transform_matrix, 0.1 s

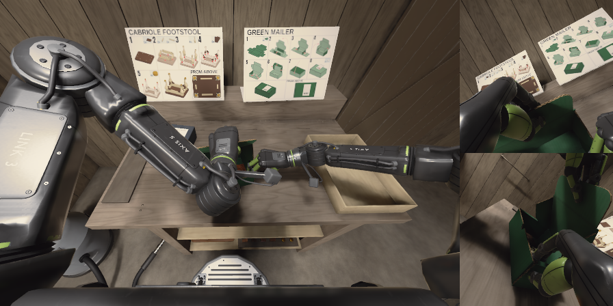R 425 -94 917, 5 49 -87, 7 87 50, 4, tips 13 36 123, 24 52 125, 8 58 125, -11 43 56, -22 42 51. L 434 -18 1074, 64 -16 -75, -76 -10 -64, 0, tips 16 -38 123, 21 -50 125, 4 -48 125, -12 -47 121, -28 -49 109. Base. Head 0 49. Camera 100 -2 1410, 66 0 -75, 0 -100 0
right matrix: -0.997 0.065 0.046 0.425 0.079 0.865 0.495 -0.094 -0.007 0.497 -0.868 0.917; gripper: 0.004; thumb: 0.013 0.036 0.123; index: 0.024 0.052 0.125; middle: 0.008 0.058 0.125; ring: -0.011 0.043 0.056; little: -0.022 0.042 0.051
left matrix: -0.032 -0.765 0.643 0.434 -0.981 -0.098 -0.165 -0.018 0.189 -0.637 -0.748 1.074; gripper: 0.000; thumb: 0.016 -0.038 0.123; index: 0.021 -0.050 0.125; middle: 0.004 -0.048 0.125; ring: -0.012 -0.047 0.121; little: -0.028 -0.049 0.109
base: 0.000 0.000 0.000
head: -0.002 0.851

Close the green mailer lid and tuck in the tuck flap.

right matrix: -0.997 0.065 0.042 0.424 0.078 0.863 0.498 -0.093 -0.003 0.500 -0.866 0.915; gripper: 0.000; thumb: 0.026 0.074 0.101; index: 0.018 0.032 0.114; middle: 0.004 0.038 0.113
left matrix: -0.027 -0.782 0.623 0.453 -0.982 -0.097 -0.164 -0.016 0.189 -0.616 -0.765 1.086; thumb: 0.020 -0.074 0.102; index: 0.018 -0.027 0.113; middle: 0.005 -0.036 0.117; ring: -0.011 -0.041 0.118
head: 0.000 0.848
